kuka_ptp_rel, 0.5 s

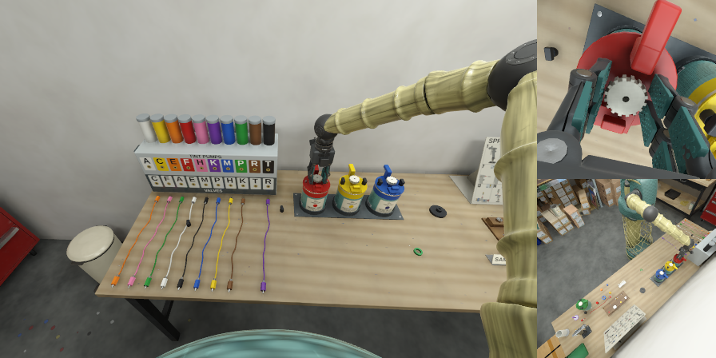R joints 114 26 36 88 -60 -53 39, 834 -204 172, 0 0 -100, 3 -100 0, 42. Torso joints 766. Base. Camera 133 -1 820, 73 0 -68, -1 -100 0

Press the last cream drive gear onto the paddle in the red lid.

PTP_REL {A1 2.10, A2 0.27, A3 0.01, A4 0.68, A5 1.15, A6 -1.36, A7 -0.46}
